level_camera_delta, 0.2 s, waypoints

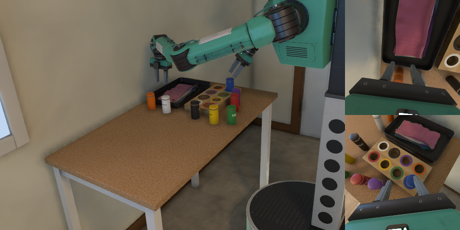R 271 642 1815, -58 81 -3, -14 -7 99, 61. L -107 655 1809, -5 100 2, 81 6 -58, 44. Base. Camera 779, -3 43 90, 100 8 0

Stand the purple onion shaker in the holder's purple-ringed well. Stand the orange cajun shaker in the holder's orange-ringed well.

R499495463505488478503 L481496478502500502508 B500499500
